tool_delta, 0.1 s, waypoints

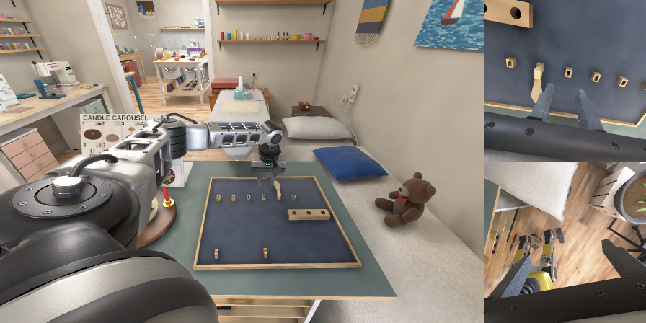R 405 83 -166, 0 100 0, 64 0 -77, 110. L 86 451 533, 1 99 11, -100 1 5, 35. Base. Head 50 34. Camera 538, 0 56 83, 100 0 0

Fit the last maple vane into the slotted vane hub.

R499501500 L492447525501500493500 B500500500 E497500
